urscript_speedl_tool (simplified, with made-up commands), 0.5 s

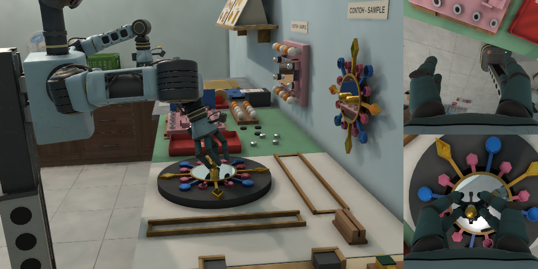R 28 423 1122, 36 91 -21, -51 0 -86, 33, tips 19 -25 131, 19 24 131, -19 24 131, -19 -24 131. L -244 262 1650, 0 100 0, 34 0 -94, 112, tips 19 66 131, 19 -66 131, -19 -66 131, -19 66 131. Base. Camera 488, -1 29 96, 100 4 0

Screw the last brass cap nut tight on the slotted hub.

right: speedl(in_tool([-0.015, -0.026, -0.006, 0.90, 0.00, -1.93]), a=5)
right: rq_move(181)
right: set_thumb([0.000, 0.000, 0.000])
right: set_index([0.000, 0.000, 0.000])
right: set_middle([0.000, 0.000, 0.000])
right: set_ring([0.000, 0.000, 0.000])
left: speedl(in_tool([0.000, 0.001, 0.000, 0.00, 0.00, 0.00]), a=5)
left: rq_move(0)
left: set_thumb([0.000, 0.000, 0.000])
left: set_index([0.000, 0.000, 0.000])
left: set_middle([0.000, 0.000, 0.000])
left: set_ring([0.000, 0.000, 0.000])
set_base([0.000, 0.000, 0.000])
